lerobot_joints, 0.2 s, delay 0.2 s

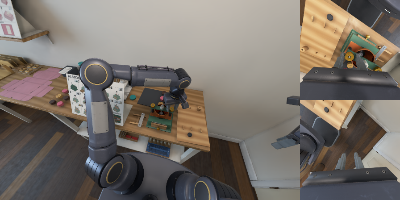R joints 4 -15 -14 98 -23 89 -59, 272 -409 281, 0 0 -100, 64 -77 0, 26. L joints -12 39 39 91 -39 77 -92, 414 -22 168, 1 1 -100, -42 91 0, 36. Torso joints 497. Base. Camera 47 18 657, 63 16 -76, 24 -97 0
{"right_j1.pos": 3.8, "right_j2.pos": -14.6, "right_j3.pos": -14.0, "right_j4.pos": 98.3, "right_j5.pos": -22.6, "right_j6.pos": 89.5, "right_j7.pos": -58.6, "right_grip.pos": 24, "left_j1.pos": -12.2, "left_j2.pos": 39.5, "left_j3.pos": 39.1, "left_j4.pos": 90.6, "left_j5.pos": -39.1, "left_j6.pos": 77.4, "left_j7.pos": -91.9, "left_grip.pos": 33, "t1.pos": 497.3, "forward.pos": 0.0, "left.pos": 0.0, "turn_left.pos": 0.0}

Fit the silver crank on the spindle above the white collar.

{"right_j1.pos": 3.8, "right_j2.pos": -14.6, "right_j3.pos": -14.0, "right_j4.pos": 98.3, "right_j5.pos": -22.6, "right_j6.pos": 89.5, "right_j7.pos": -58.6, "right_grip.pos": 24, "left_j1.pos": -12.7, "left_j2.pos": 38.1, "left_j3.pos": 39.8, "left_j4.pos": 88.4, "left_j5.pos": -37.7, "left_j6.pos": 80.5, "left_j7.pos": -92.9, "left_grip.pos": 33, "t1.pos": 497.3, "forward.pos": 0.0, "left.pos": 0.0, "turn_left.pos": 0.0}
